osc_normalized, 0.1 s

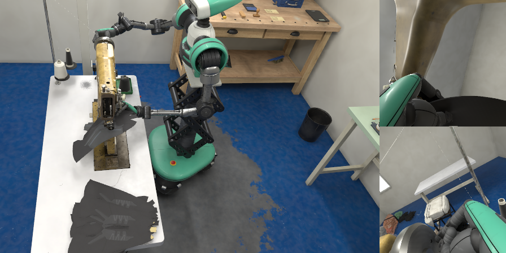R 578 -57 364, 33 86 -38, 93 -36 1, 0, tips 21 44 80, 17 46 124, 6 44 75, -10 40 66, -22 39 59. L 528 323 201, 79 61 -10, -32 28 -90, 0, tips 16 -38 126, 23 -51 126, 4 -53 127, -12 -48 122, -28 -49 109. Base. Camera 573 1515 1367, -26 -66 -71, -96 21 16

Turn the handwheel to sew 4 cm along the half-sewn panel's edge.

[-0.077, -0.004, 0.105, 0.000, 0.000, 0.000, 1.00, 0.000, 0.000, 0.000, 0.000, 0.000, 0.000, 0.000, 0.000, 0.000, 0.000, 0.000, 0.000, 0.000, 0.000, 0.000, 0.000, 0.000, 0.000, 0.000, 0.000, 0.000, 1.00, 0.000, 0.000, 0.000, 0.000, 0.000, 0.000, 0.000, 0.000, 0.000, 0.000, 0.000, 0.000, 0.000, 0.000, 0.000, 0.000, 0.000, 0.000]
